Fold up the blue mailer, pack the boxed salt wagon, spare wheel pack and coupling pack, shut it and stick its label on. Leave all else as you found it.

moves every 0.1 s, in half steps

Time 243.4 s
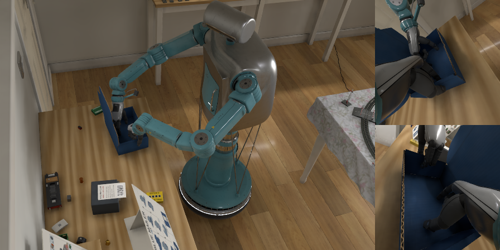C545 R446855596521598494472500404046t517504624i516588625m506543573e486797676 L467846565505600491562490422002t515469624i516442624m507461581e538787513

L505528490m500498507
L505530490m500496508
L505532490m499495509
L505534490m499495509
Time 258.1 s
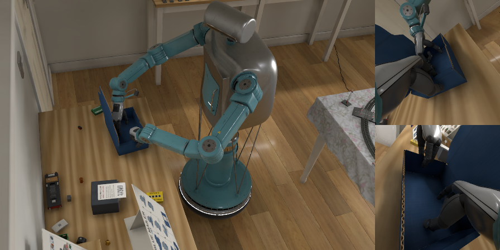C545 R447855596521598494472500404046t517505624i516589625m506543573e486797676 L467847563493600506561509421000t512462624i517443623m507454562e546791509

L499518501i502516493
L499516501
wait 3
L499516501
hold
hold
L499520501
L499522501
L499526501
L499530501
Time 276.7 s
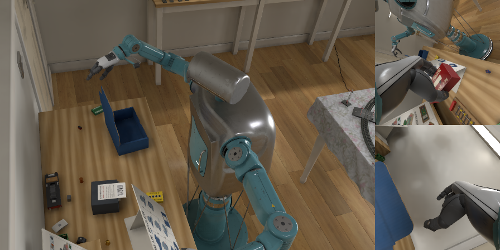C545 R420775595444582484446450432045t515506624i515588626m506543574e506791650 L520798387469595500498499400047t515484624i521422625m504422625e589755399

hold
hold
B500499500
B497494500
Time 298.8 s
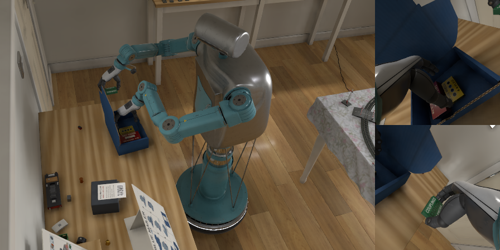C545 R427832642500600500408500461054t516512624i521581625m504581625e499803700 L452837591500600500592500540083t515502624i521405625m504404626e507788534

L500466500e489470497
hold
hold
hold
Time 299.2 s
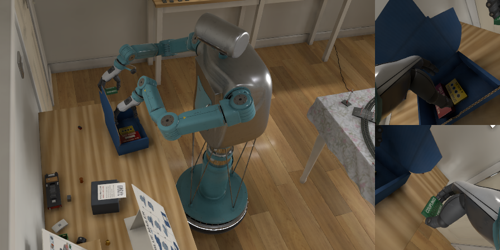C545 R427832642500600500408500461054t516512624i521581625m504581625e500803700 L452832590500600500592500540082t515502624i521405625m504404626e506785533

R530492492 L533494471511500506500t500495500i500506500m500505500
R560488484 L564488440522498513500t500489500i500511500m500511500
R578490470500500500500t502519497m499492498 L567484424527496516500t500488500i500512500m500512500
R577498458 L556484428529496514500t500489500i500512500m500512500e555520384
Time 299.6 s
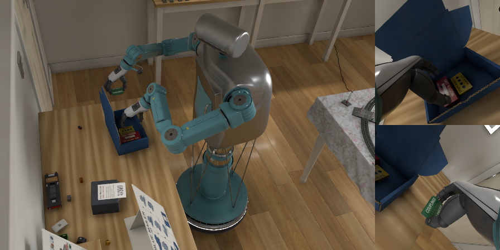C545 R438830638500600500408500461054t516512624i521581625m504581625e503804703 L462830581492599513591502542065t515493625i521414625m504413626e511789516

R556502437 L551486431529498514500t500489500i500512500m500512500e564514389
R532502415 L549486429529498514500t500490500i500512500m500512500e575512395
R514500399 L541486423528498513500t500490500i500505500m500511500e586508399
R504502394 L530486420526498514500t500492500i500505500m500506500e597500405
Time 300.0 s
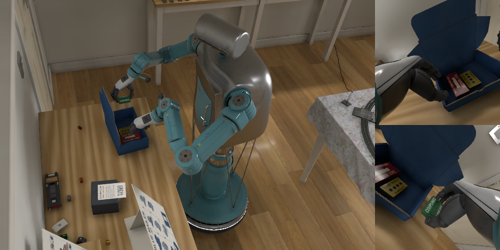C545 R446830621500600500408500461054t517512624i521581625m503581625e499810691 L471826566481592533590503544039t515482625i521427625m504427626e527792492

R502508397500498500500 L516488424526498514500t500499499m500502499e600490416
R505512407t500518498m501493499 L503488428523498514500t501490498i500511498m500505498e592484431
R505508442 L487490431521498511500t500498500i500502500m500501500e577480448
L477492435519498510500t501493499i500504499m500503500e562480461
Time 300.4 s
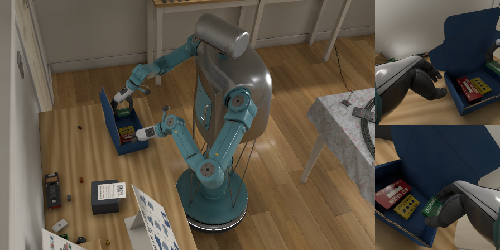C545 R447832603500600500408500460054t517512624i521581625m504581625e493814675 L472824553473584547589504545028t515475624i521434625m504432624e546789477

L474490438518498511500t500502501i500496501m500498501e554478468
L474492438516498509500
L464492436516498509500
L458494441515498508500
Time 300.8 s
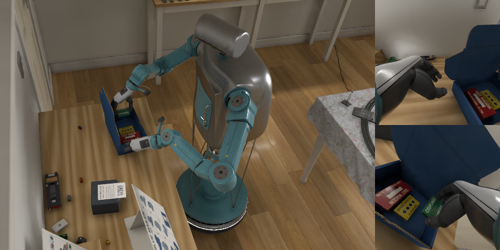C545 R447832603500600500408500460054t516512624i521581625m504581625e493814674 L466822539466575557588504547029t515475624i521431625m504431625e556785471

L469496463510498505500
L488498487
hold
hold
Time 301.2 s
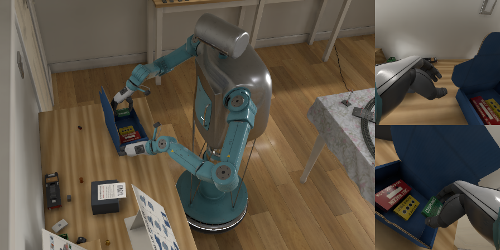C545 R447832603500600500408500460054t516512624i521581625m504581625e493814675 L461821533464571561588504548030t515475624i521431625m504431625e557784471

R500530500
R500558500t499519497
R500570500
R500568500
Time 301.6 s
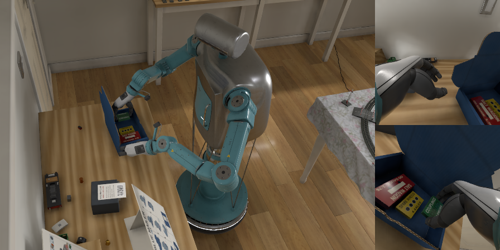C545 R447840603500600500408500460054t516512624i521581625m504581625e497817676 L461821533464571561588504548030t515475624i521431625m504431625e557784471

R501560501500502500500
R500548500
R500534500
R500524500
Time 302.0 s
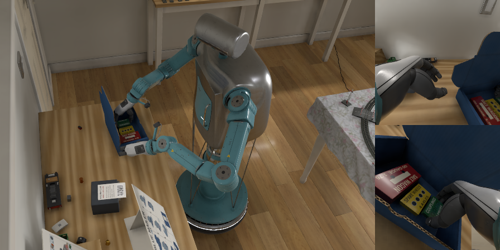C545 R447852603500600500408500461054t515512624i521581625m504581625e501820677 L461821533464571561588504548030t515475624i521431625m504431625e557784471

R500512500t501518498
hold
hold
hold
Rt501509499i500495499m500496499
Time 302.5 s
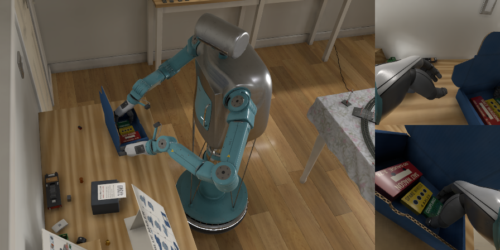C545 R447854603500600500408500461054t515512624i521581625m504581625e502820677 L461821533464571561588504548030t515475624i521431625m504431625e557784471

Rt500501500i500500501m500499500
Rt500499500i500501500m500501500
Rt500499500i500502500m500502500
Rt500499500i500502500m500502500
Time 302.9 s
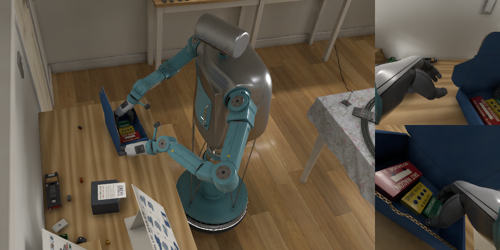C545 R447854603500600500408500461058t515510624i521584626m504583625e502820677 L461821533464571561588504548030t515475624i521431625m504431625e557784471

Rt500498500i500503500m500503500
Rt500492500i500507500m500507500
Rt500493500
Rt500495500i500504500
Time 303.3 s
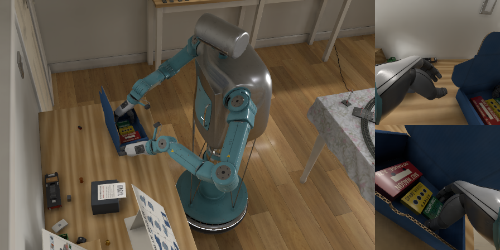C545 R447854603500600500408500461071t515503624i521590626m504590625e502820677 L461821533464571561588504548030t515475624i521431625m504431625e557784471

Rt500499500
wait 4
R500496500
R500486500
R500464500
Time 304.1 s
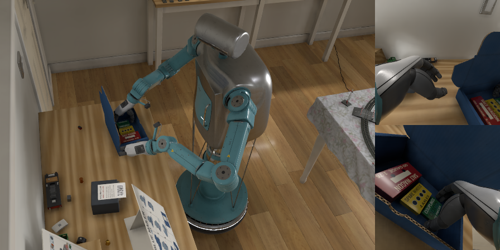C545 R447852603500600500408500461072t515503624i521590626m504590625e501820677 L461821533464571561588504548030t515475624i521431625m504431625e557784471

R500434500
R500414500
R500408500e462472491
R500430500
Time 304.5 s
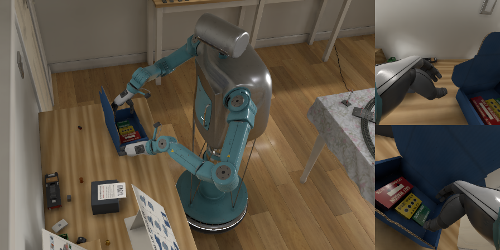C545 R447836603500600500408500461072t515503624i521590626m504590625e496816675 L461821533464571561588504548030t515475624i521431625m504431625e557784471

R500466500
hold
R499500499
hold
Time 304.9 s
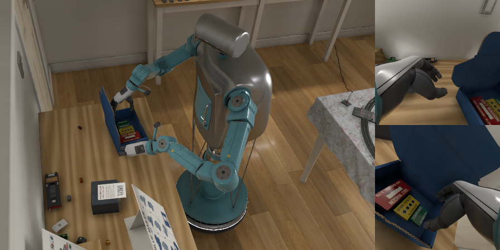C545 R447832603500600500408500461072t515503624i521590626m504590625e494814674 L461821533464571561588504548030t515475624i521431625m504431625e557784471

R500494500 L500494500501500501500e505506503
R500480500e512492492 L500478500e515516511
R500462500499500501500e519482483 L503462500e519516521
R503452500e519472483 L503452500499500501500e518510527
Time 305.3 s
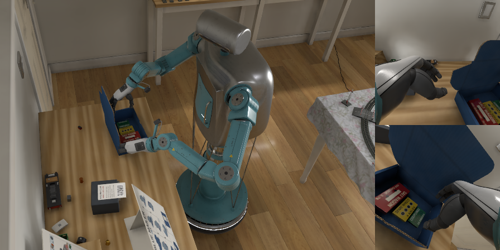C545 R447827603500600499408500461072t515503624i521590626m504590625e495812672 L461816533463570561588504548030t515475624i521431625m504431625e560786473

R501448501e517466483 L500448500e514506528
R499454501e515466484 L499456499e513504529
R499466499e516468485 L499466499e511506530
R500480500e520476490 L499480501501500499500e511512533
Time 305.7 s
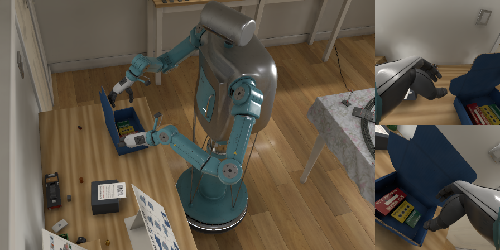C545 R447818603500600499408500461072t515503624i521590626m504590625e499805669 L461806533463570561588505548030t515475624i521431625m504431625e563787479

R500494500e516490491 L499494501e508518527
R500502500501500499500e506500495 Le504514513
L500502500
hold
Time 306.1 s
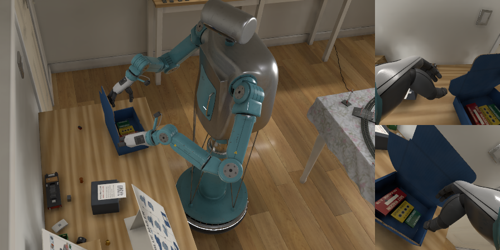C545 R447817603501600500408500461072t515503624i521590626m504590625e501804668 L461806533464570561588504548030t515475624i521431625m504431625e564789483

hold
R500454500t500505500i500496500m500495500 L477502523
R500410500t500510500i500491500m500489500 L457506541499500499500
R499390501t500512500i500489500m500488500 L466504533
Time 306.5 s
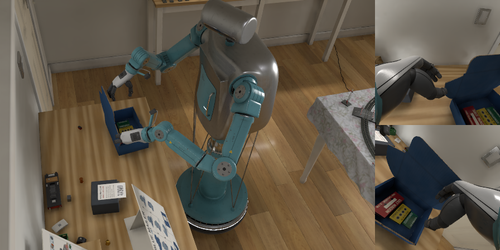C545 R447805603500600500408500461060t515509624i521585626m504583625e496801665 L455806539464571561588504548030t515475624i521431625m504431625e559792486

R497392497t500511500i500489500m500488500
R492402485t500510500i500489500m500488500
R483416475t500510500i500493500m500495500e443432473
R468436459i500494500m500495500e444422483
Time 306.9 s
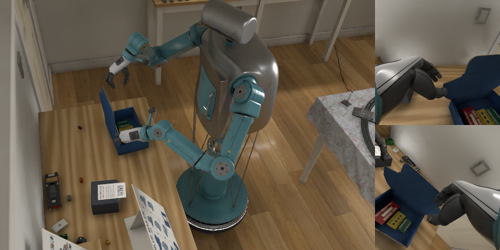C545 R445787600500600500408500460038t515520625i521573626m504572625e485789658 L455806539464571561588504548030t515475624i521431625m504431625e557792488

R455456446t500503500i500496500e455430471
R446470430m500498500
R443480425500498500500t501506498i500493498m500496499e478448445
R463490450500498500500t500501500i500499500m500499500e486462467
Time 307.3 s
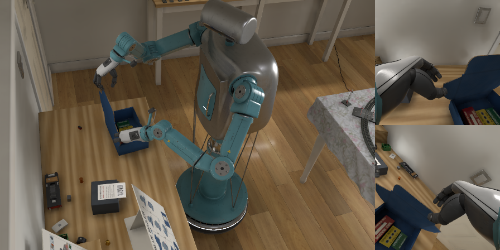C545 R433779585501600501408502460027t515526624i521567625m504569625e477775649 L455806539464571561588504548030t515475624i521431625m504431625e557792488

R485498484
hold
hold
hold
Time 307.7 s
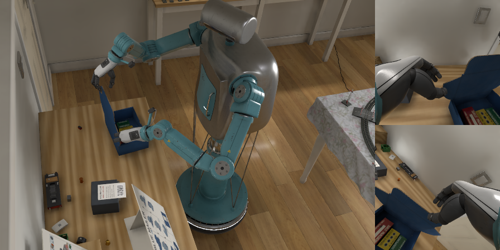C545 R432779584501600501408501460030t515524625i521569626m504569625e477774648 L455806539464571561588504548030t515475624i521431625m504431625e557792488

hold
hold
L500500497
L500500497
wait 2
